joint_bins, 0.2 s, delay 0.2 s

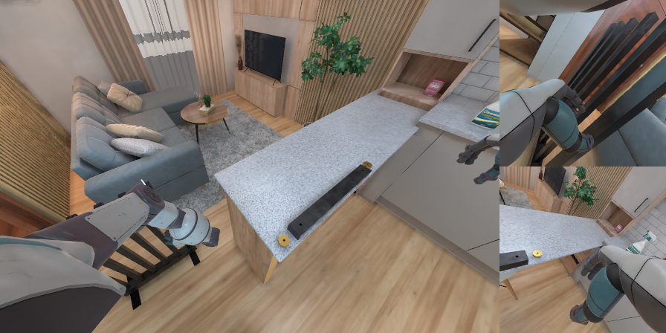R joints 133 68 -123 85 87 -42 21, 802 -547 1052, 0 1 -100, 100 0 0, 75, tips 21 10 153, 30 105 155, 6 106 155. L joints 64 34 -122 61 -135 97 70, 421 578 516, 40 85 -35, 91 -42 0, 54, tips 22 -21 153, 30 -95 154, 6 -96 154. Torso joints 492. Base. Head 20 46. Camera 184 28 1459, 65 24 -72, 34 -94 0

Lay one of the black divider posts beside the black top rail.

88 136 193 131 110 109 125 160 128 128 128 128 128 128 128 128 128 128 131 137 129 120 131 128 116 128 128 128 128 128 128 128 128 128 117 128 128 128 128 128
